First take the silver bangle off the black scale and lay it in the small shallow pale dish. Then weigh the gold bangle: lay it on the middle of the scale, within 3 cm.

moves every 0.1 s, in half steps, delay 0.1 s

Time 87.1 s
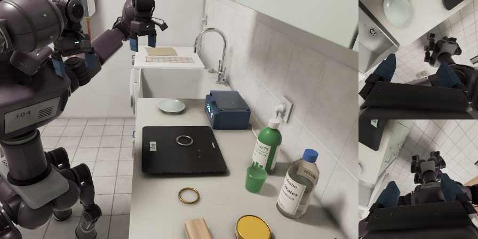C530 R427578455500600500439500421094e388550380 L470580541500600499438500421094e438575609

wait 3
L502502500
L502504500
L504506500498498502500e504510502
L504508500e506512503
L506510501498498502500e506512501
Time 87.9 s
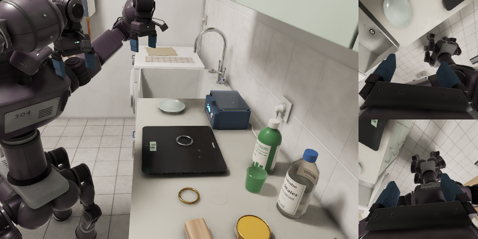C530 R427578455500600500439500421094e388550380 L470580541500600499439499421094e439576609

L506510499496498502500e506512501
L506510499496498502500e508516501
L506512499496498504500e510516501
L508516499496498504500e510518501
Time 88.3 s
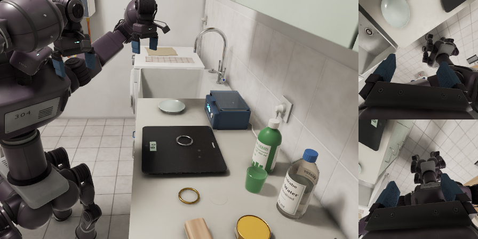C530 R427578455500600500439500421094e388550380 L472583541499600496440496420094e440579610

L508516497496496504500e510518501
L510518497e512520499
L513518495496498504500e514522499
L511520493496498504500e514522499
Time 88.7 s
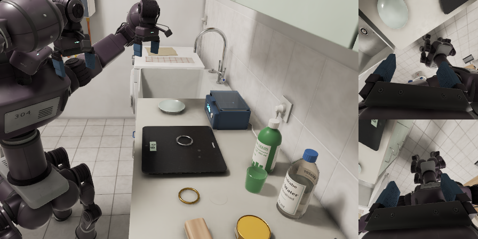C530 R427578455500600500439500421094e388550380 L474586540496600493442492419094e442583610

L511520493496496504500e516524498
L511522491495496506500e517524496
L513524487495498506500e519526496
L513524487496498504500e521524492
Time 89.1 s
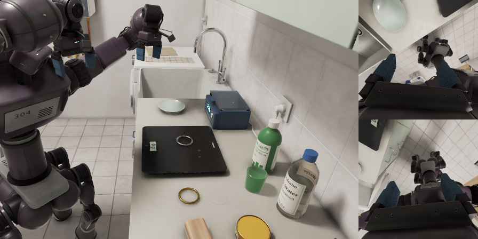C530 R427578455500600500439500421094e388550380 L476591538493599489444487418094e446588609

L511522487496498504500e519524494
L512524485497498506500e521522492
L514524479497498506500e523522490
L514524479498498504500e525526489
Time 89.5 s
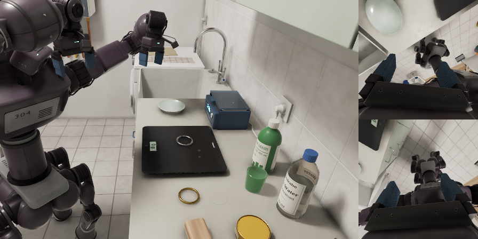C530 R427578455500600500439500421094e388550380 L479597535489598486446482418094e450593608

L512524479498498504500e526524487
L513524475498498504500e523522488
L513522473498498504500e524518486
L511522473498498504500e526520483
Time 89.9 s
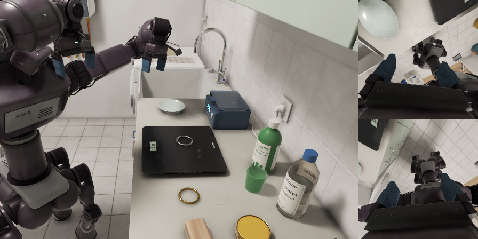C530 R427578455500600500439500421094e388550380 L482602530486598484447478418094e456598605

L511522473500498504500e526518483
L511520471500498504500e526516483
L511518469500498502500e526512481
L509518469502498502500e526508479
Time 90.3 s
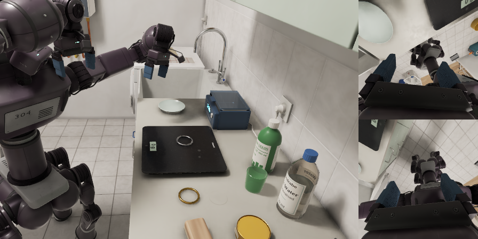C530 R428578455500600500439500421094e388549380 L484607524482597483449476417094e461602601

L509518469e526508479
L511516469502498500500e524506480
L509514469502498500500e524502478
L507512471502498500500e524500478
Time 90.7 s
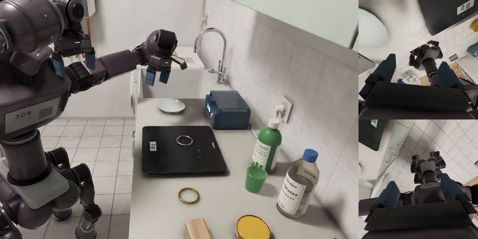C530 R428578455500600500439499421094e388550380 L487611517481597484450476416094e467603596

Re500498500 L509512469502496500500e522502478
Re498496500 L509510471504496498500e520498478
Re498496500 L507510473504496498500e520496478
Re498496500 L509508473504496498500e518494480
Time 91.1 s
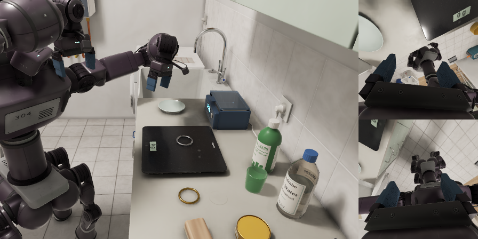C530 R427578455500600500439499421094e388550380 L488613510482597486452479415094e472603591

Re498496500 L509506475504496498500e516492480
Re498496500 L506506477504496498500e514492481
Re504504496 L508506479504496496500e514490483
L510504479504494496500e514488485
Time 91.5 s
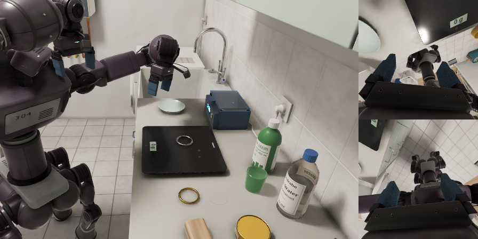C530 R427578455500600500439499421094e388549380 L490615504483598489454482413094e476601586

L508504481504494496500e512486485
Re502500500 L508504485504494496500e509490487
L510502485505494494500e509488489
L509500487503494494500e507486489
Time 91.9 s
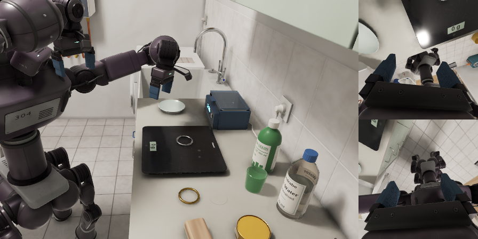C530 R427578455500600500439500421094e389550380 L492616499486599492457487410094e478598582

L507500489502492496500e505486490
L509502491504492496500e507490491
L511502491504492496500e505488490
L511498491502492496500e501482494
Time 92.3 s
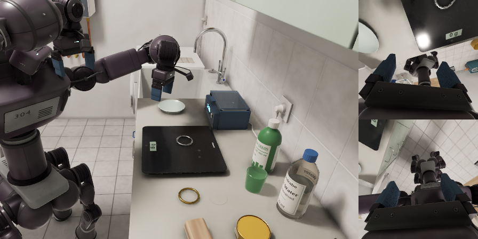C530 R427578455500600500439499421094e388549380 L493616497490599495462491408094e479595580

L509496495503494494500e500484496
L509498495503494494500e500488496
L508498497502492496500e500488496
L508500499502492498500e498486498
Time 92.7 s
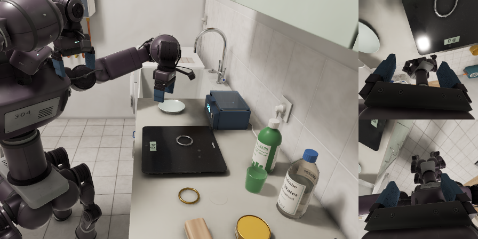C530 R427578455500600500439500421094e388549380 L496616495494600497466495406094e480592579

L508496499502492496500e498488500
L508498501502494496500e498490500
L510498501502494496500e498490498
L508498501500494496500e498492498
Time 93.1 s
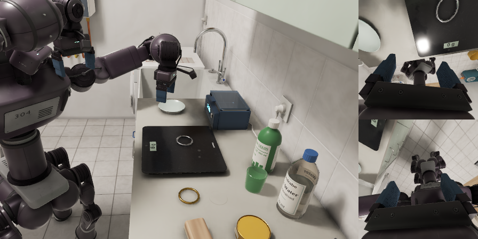C530 R427578455500600500439500421094e388549380 L497616495496600498471497404094e479589578

L506498501500494496500e496490504
L504498502500494498500e496490502
L504498502500494498500e498494500
L506500501e500498498
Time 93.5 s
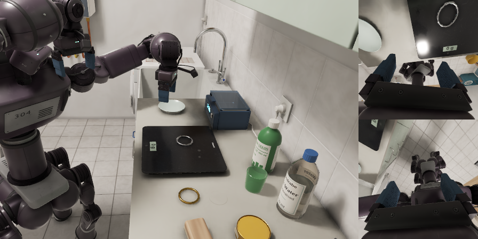C530 R427578455500600500439500421094e388549380 L499615495498600499476498403094e479587578

L506498501500496498500e498494500
L504498502502496498500e498494502
L504498502
L504500500500498500500
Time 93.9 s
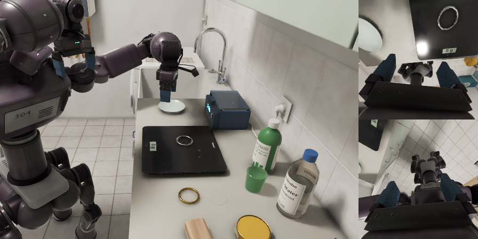C530 R428578455500600500439500421094e388549380 L500615495500600500479500402094e478586578

hold
L500500500500498498500
L500498502
hold
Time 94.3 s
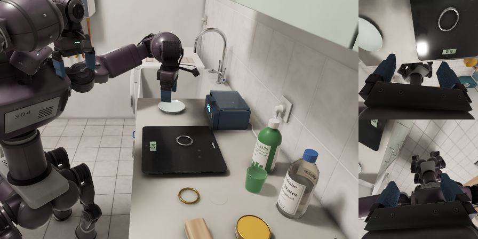C530 R428578455500600500439499421094e388549380 L500615495500600500480500402094e478586578

hold
hold
L512512481500492500460
L526526462500486500460
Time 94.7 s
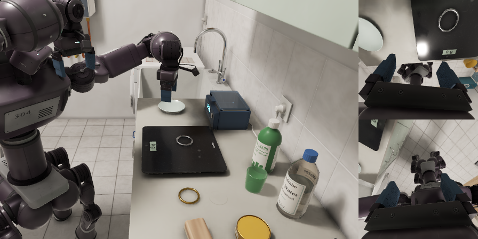C530 R428578455500600500439500421094e388549380 L500615495500600500480500402094e478586578

L540540444500484502460e550554445
L547546434500484500500
L550548429500484498460
L549552431500484500460
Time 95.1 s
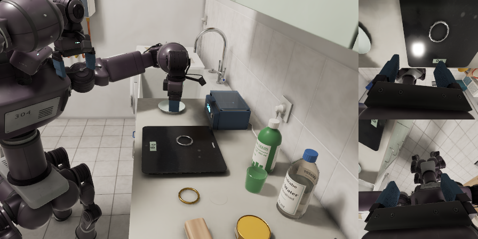C530 R428578455499600500439499421094e388549380 L508622484500600500492500400073e488597567

L547552436500484500500
L540550444500484498500
L531544455498484498500
L523536468498484498500
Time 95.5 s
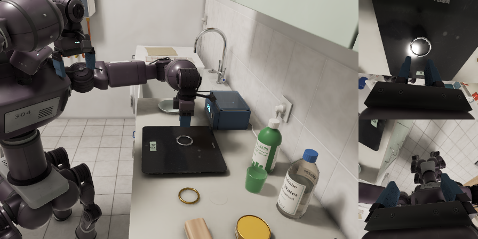C530 R428578455500600500439499421094e388549380 L518633469499600501504501400033e496608552

L514522483
L505508494500496500500
hold
L500498500
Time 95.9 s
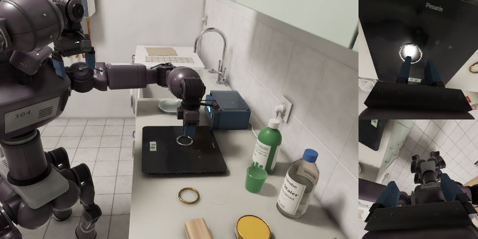C530 R428578455500600500439500421094e388549380 L521638465500600500512500401033e497612547

L500502500
L494520495
L491538491
L491548491e500512502
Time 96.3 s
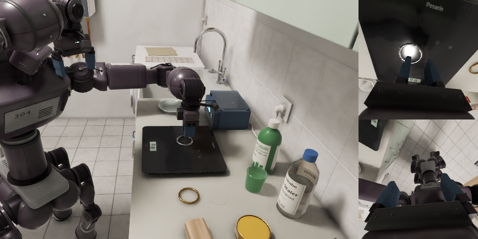C530 R427578455500600500439500421094e388549380 L520640464500600500512500401033e497612547

L494548495
L496538500
L498528500
hold
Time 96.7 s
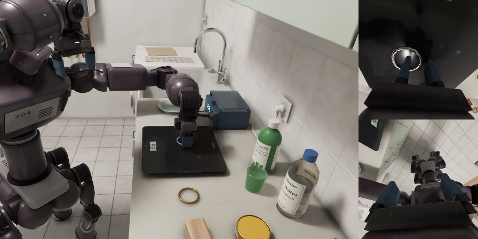C530 R428578455500600500439500421094e388549380 L519650463500600500512500401033e497615547

L500504500
hold
hold
L500500500500500500467
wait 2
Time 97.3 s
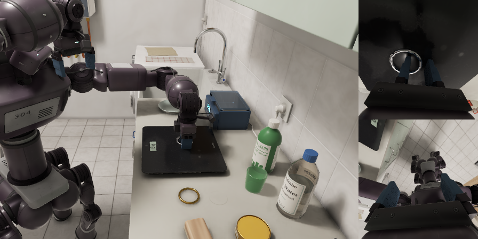C530 R427578455500600500439500421094e388549380 L518651463500600500512500401033e497616548

hold
hold
hold
hold
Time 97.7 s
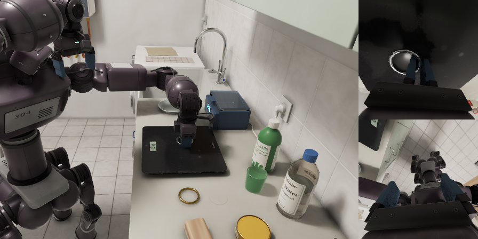C530 R427578455500600500439500421094e388549380 L518652463500600500512500401013e497616548

hold
L500476502
L497452510
L492442539
L485452573
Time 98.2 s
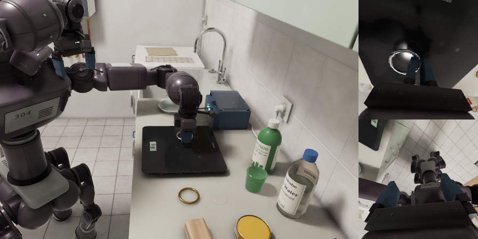C530 R428578455500600500439500421094e388549380 L518645465500600500512500401013e497614548

L482470595
L481488603
L479496606500502500500
L479498608
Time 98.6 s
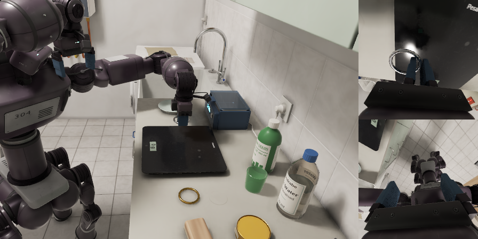C530 R428578455500600500439500421094e388549380 L515640486500600500512500401013e489603566

L479498608
L479496606
L481496607502500500500e401382540
L481498609
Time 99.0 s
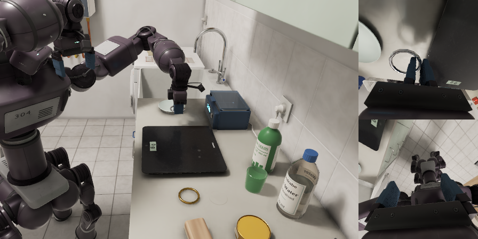C530 R427578455500600500439500421094e388549380 L510640510500600500512500401013e471578584

L481500611
L479500608
L480502598
L483508589
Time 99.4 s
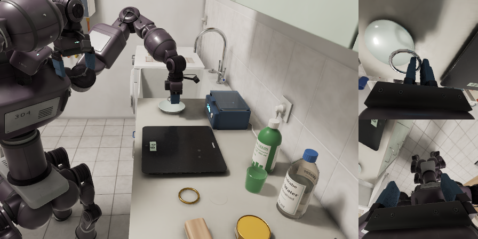C530 R427578455500600500439500421094e388549380 L506640534500600500512500401013e450559589

L488514573
L490514555
L493508531
hold
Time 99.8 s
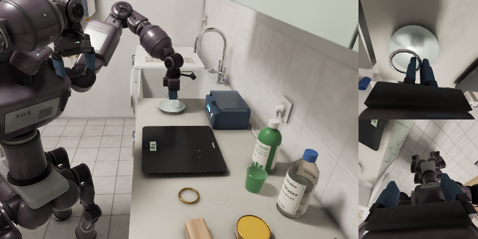C530 R427578455500600500439500421094e388549380 L504643548500600500512500401013e440554590

hold
hold
hold
L499520492
L496540483
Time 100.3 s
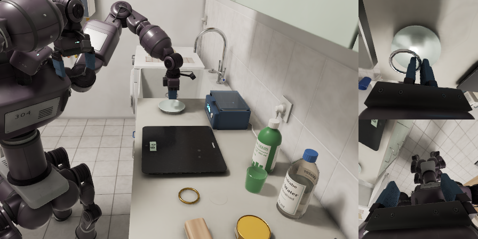C530 R427578455500600500439500421094e388549380 L504643548500600500512500401013e439554590

L495552485
L499550492
L498540496
L500528498
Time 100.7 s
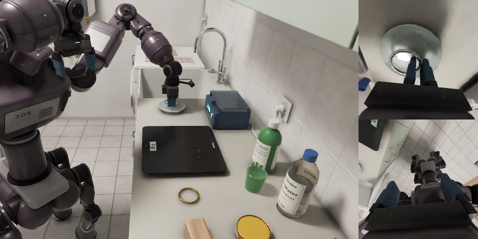C530 R428578455500600500439500421094e388549380 L503653546500600500512500401013e445557589

L500514500
hold
hold
hold
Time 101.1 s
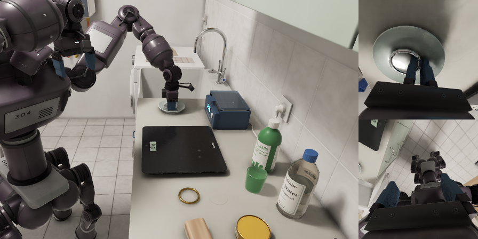C530 R428578455500600500439500421094e388549380 L503657545500600500512500401013e447558589

L500502500500502500511
L500502500
hold
hold
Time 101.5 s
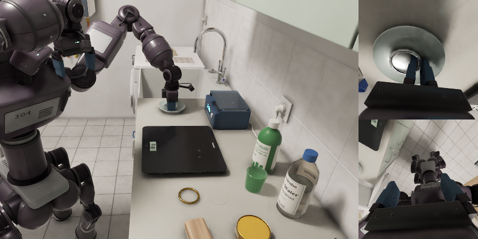C530 R428578455500600500439500421094e388549380 L503657545500600500511500401013e447558589

hold
hold
hold
hold
L500474500
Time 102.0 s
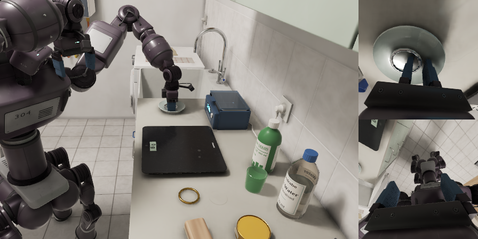C530 R427578455500600500439500421094e388549380 L503657545500600500511500401024e447558589

L500448496
L502430476
L505428450500498500500
L512450425e528518499
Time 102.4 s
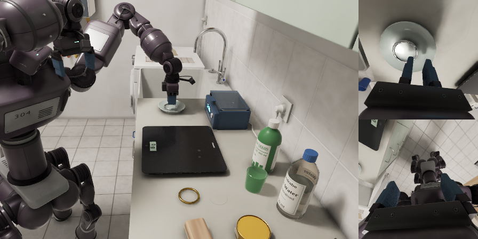C530 R427578455500600500439500421094e388549380 L503645542501600500511500401024e443555589

L516476405
L517494397
L517500395
L515502393
